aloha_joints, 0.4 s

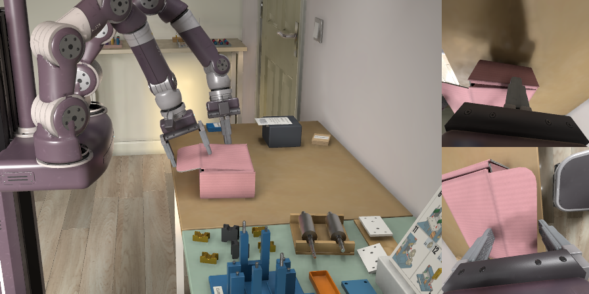R joints -42 4 45 103 -42 18 -10, 365 19 79, 33 1 -94, -94 -2 -33, 94. L joints -1 23 27 94 30 32 -114, 480 120 86, 13 -27 -95, 99 1 13, 0. Torso joints 608. Base. Camera 302 -1457 646, 9 93 -34, 100 -10 1
[-0.023, 0.398, 0.464, 1.643, 0.524, 0.563, -1.988, 0.00, -0.725, 0.062, 0.780, 1.799, -0.735, 0.322, -0.183, 1.00, 0.608, 0.000, 0.000, 0.000]

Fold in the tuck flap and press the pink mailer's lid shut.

[-0.032, 0.423, 0.473, 1.636, 0.513, 0.543, -1.975, 0.00, -0.721, 0.095, 0.689, 1.783, -0.635, 0.394, -0.248, 1.00, 0.607, 0.000, 0.000, 0.000]
